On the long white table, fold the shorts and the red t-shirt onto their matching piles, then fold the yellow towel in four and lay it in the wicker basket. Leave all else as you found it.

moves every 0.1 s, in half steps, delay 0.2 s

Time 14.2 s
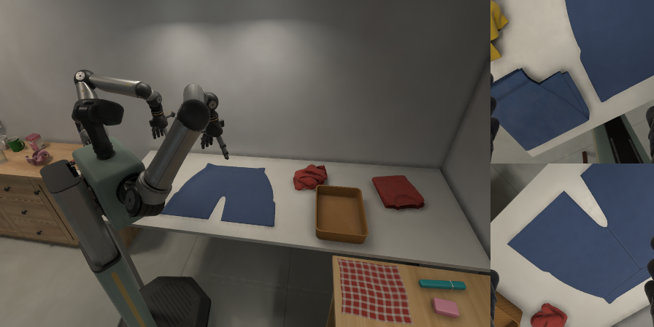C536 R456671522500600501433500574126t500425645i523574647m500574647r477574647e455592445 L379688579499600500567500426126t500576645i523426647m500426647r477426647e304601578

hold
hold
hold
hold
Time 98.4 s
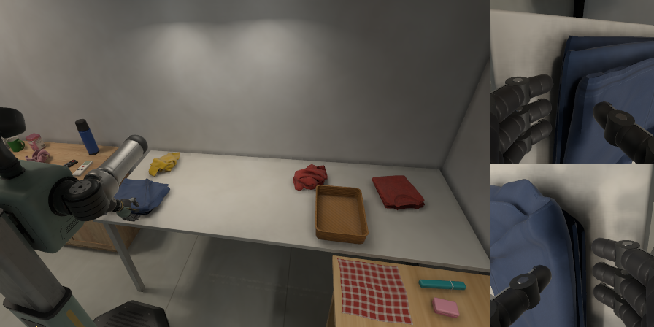C536 R337758519513580559484560422035t500472645i523525646m500525646r477526646e374650505 L290758529513580558516440579036t500527645i523475647m500474647r477475647e207715486

R499488487490500504500 L501482489494500502500e568572344
R499484490489500502500 L499482490490500504500e606566329
R499480490487502503500 L494478490488500505500e633546345
R499474490486502505500 L495470491488500505500e651524378
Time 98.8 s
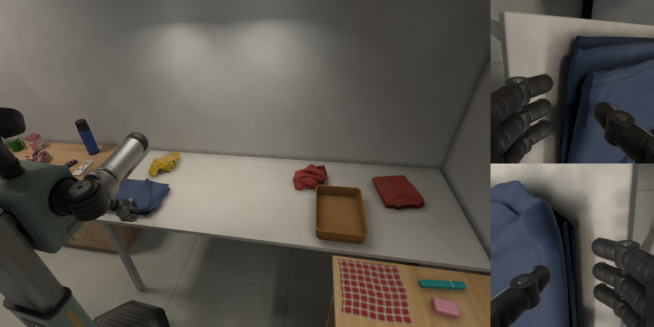C536 R336756516511584553483554418035t500472645i523525646m500525646r477526646e377647504 L289756526512584553517445582036t500527645i523475647m500474647r477475647e221730451

R500468494486500502500 L498466494490498504500e651506417
R500470497489498502500 L500468497490498504500e623498458
R500476497491500502500 L503472500491500502500e579494486
R500484497493500501500 L503480500e540498500
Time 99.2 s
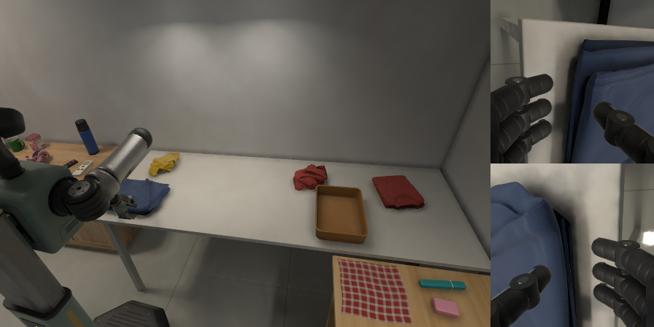C536 R336750514510589544481545413035t500472645i523525646m500525646r477526646e383640503 L288751524509589544517455587036t500527645i523475647m500474647r477475647e253732430

R499492499 L501490499e510500505
L499496499501500501500e497502505
Le497502505
L501498499
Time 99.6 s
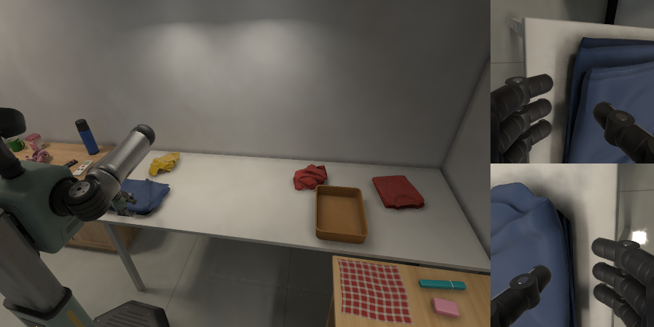C536 R336748514509591541481542411035t500472645i523525646m500525646r477526646e385638502 L288748524509590542518457589036t500527645i523475647m500474647r477475647e258732429

hold
hold
hold
R497500497
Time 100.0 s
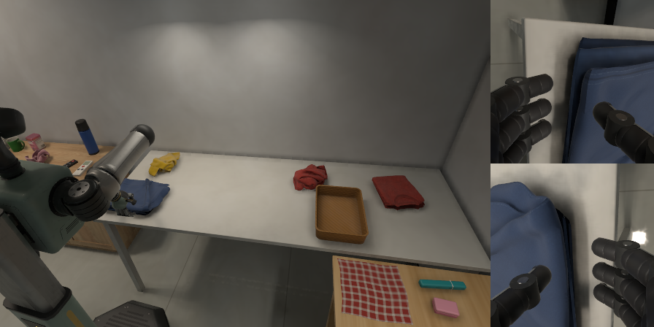C536 R336748514509591541481542411035t500472645i523525646m500525646r477526646e385638502 L288748524508590542518457589036t500527645i523475647m500474647r477475647e258732429

hold
hold
hold
Le490502504
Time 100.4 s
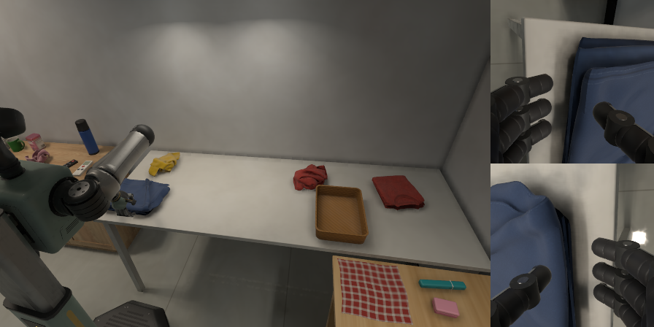C536 R336748514509591541481542411035t500472645i523525646m500525646r477526646e385639502 L288748524509590542518457589036t500527645i523475647m500474647r477475647e258732429

Le464504508
Le444504512
L499498499e437504516
Le438502517
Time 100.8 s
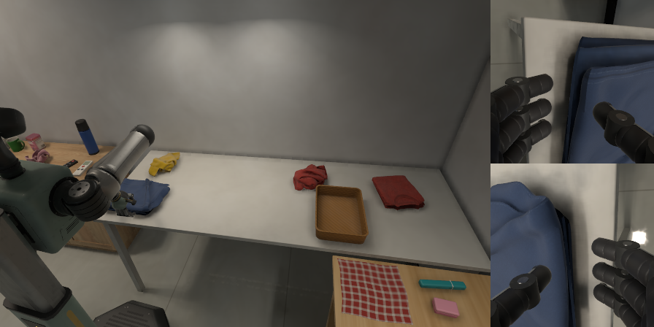C536 R336748514509591541481542411035t500472645i523525646m500525646r477526646e385638502 L288748524508590542518457589036t500527645i523475647m500474647r477475647e251733431

Le441500520
R507494499 L500496500e456500517
R521484497496500501500 L500488500e488500511
R540474497491500502500 L501478501e518502505
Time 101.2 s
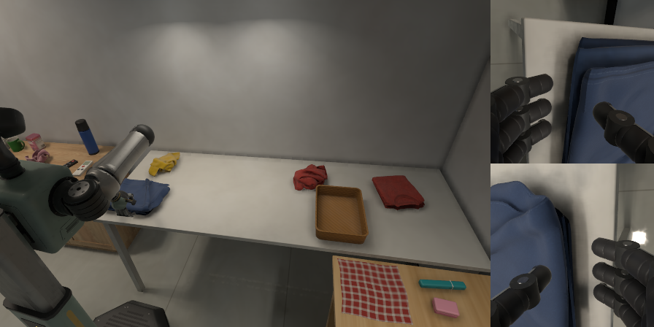C536 R336748514509591541481542411035t500472645i523525646m500525646r477526646e386638502 L288748524509591541518458589036t500527645i523475647m500474647r477475647e239733434

R558462497490500504500 L504470504e535504506
R567456497487500503500 L504466504e539506511
R568454499487500503500 L504464504e537506515
R568452499487500503500 L501462504e536504519
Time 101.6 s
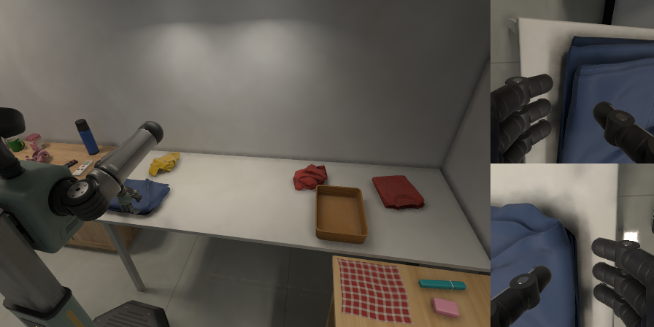C536 R348741514507594534481534408035t500472645i523525646m500525646r477526646e402631494 L288742526509591542518457589036t500527645i523475647m500474647r477475647e244733435

R568452499486500502500 L500462506e534502521
R565456498486500502500 L500466506e531502523
R562458498487500503500 L501466507500502500500e530502525
R554464498489502502500 L501472504
